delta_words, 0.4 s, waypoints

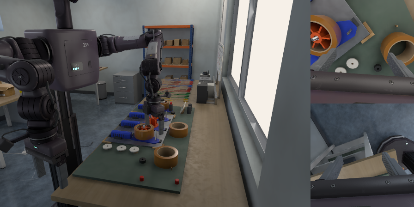R -287 373 470, 0 100 0, -88 0 48, 84. L -11 423 889, 0 100 1, 54 1 -84, 110. Base. Camera 551, 0 32 95, 100 1 0

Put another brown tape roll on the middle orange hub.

R up 1 away 1 tipaway 0 L right 54 down 40 near 109 tipaway 0 B500500500
